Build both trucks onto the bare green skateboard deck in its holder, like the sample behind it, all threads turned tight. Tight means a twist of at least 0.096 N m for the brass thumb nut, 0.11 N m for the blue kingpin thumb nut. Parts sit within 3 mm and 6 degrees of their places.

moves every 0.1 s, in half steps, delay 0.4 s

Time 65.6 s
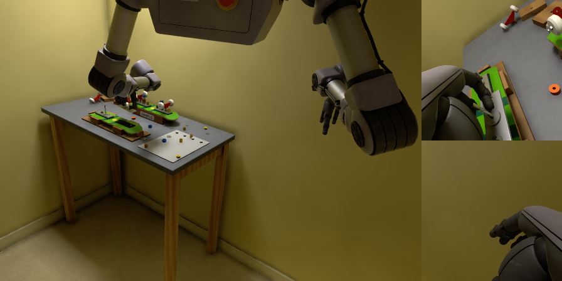C525 R606588481500600500534500594096t515488623i526605624m505606625r484606622l460602603e586548378 L410619570500600500589500455023t516480609i523427609m505456565r488458557l472461552e422562477

L502518450498492496500
L503530447496492496500
L502538460496494496500
L500536480
L499524494
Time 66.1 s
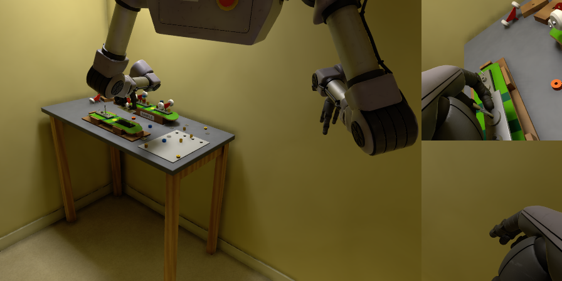C525 R606588481500600500534500594096t515488623i526605624m505606625r484606622l460602603e586548378 L411619567501600499590499457023t516480609i523427609m505456565r488458557l472461552e421562475

hold
hold
hold
hold
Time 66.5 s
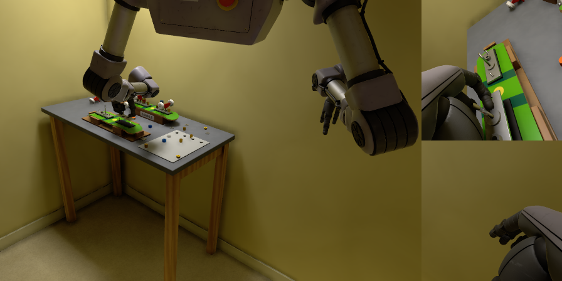C525 R606588481500600500534500594096t515488623i526605624m505606625r484606622l460602603e586548378 L411626559503600497592496461023t516480609i523427609m505456565r488458557l472461552e421563469

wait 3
L498502502
L498504502t500496499i500504499r500500501l500500501
L500506500
L500508500
L500508500
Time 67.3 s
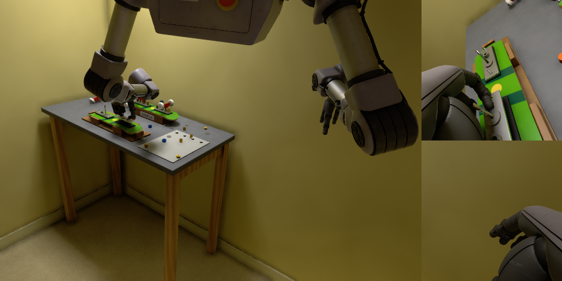C525 R606588481500600500534500594096t515488623i526605624m505606625r484606622l460602603e586548378 L411627558503600497592496461023t516480609i523427609m505456565r488458557l472461552e422563469

L500506500
L500506500
hold
hold
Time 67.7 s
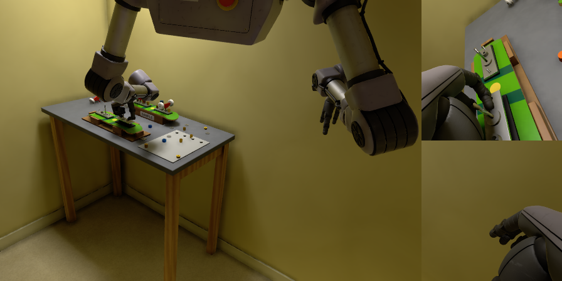C525 R606588481500600500534500594096t515488623i526605624m505606625r484606622l460602603e586548378 L411629559503600497592496461023t515480609i523427610m505456565r488458558l472461553e422563470

hold
Lt500498499i500502499
Lt499500500i500501500
Lt500501500i500499500
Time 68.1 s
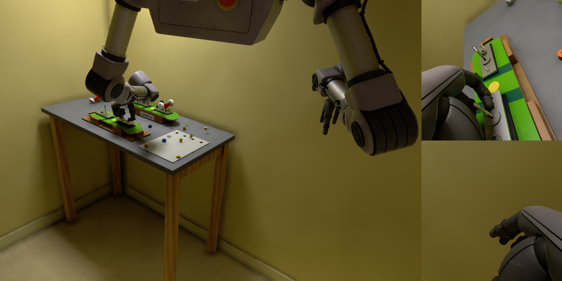C525 R606588481500600500534500594096t515488623i526605624m505606625r484606622l460602603e586548378 L411630559503600497592496461023t515480609i523427610m505456565r488458558l472461553e423563470

hold
Lt500503500i500497500m500500502r500501502l500501501
Lt500506502i500495502m500501505r500501504l500501504
Lm500500506r500501505l500501505
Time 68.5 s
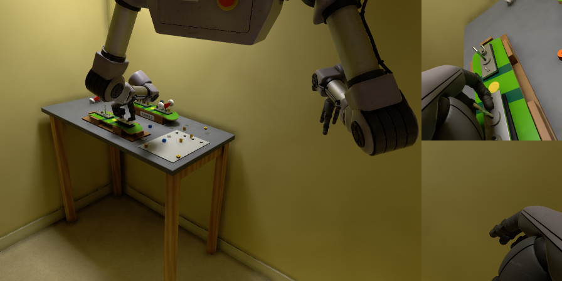C525 R606588481500600500534500594096t515488623i526605624m505606625r484606622l460602603e586548378 L411630559503600497592496461023t515480609i523427610m505456565r488458558l472461553e423563470

Lm500500506r500501505l500501504
Lm500500504l500501503
Lr500500502
L500484500m500500501
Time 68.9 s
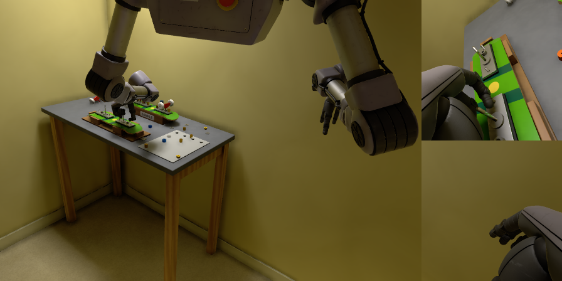C525 R606588481500600500534500594096t515488623i526605624m505606625r484606622l460602603e586548378 L411630559503600497592496461030t515484610i524423611m505457568r489459561l473462555e423563470

L500458500m500500501r500500501
L498438500
L498432500
L500446500
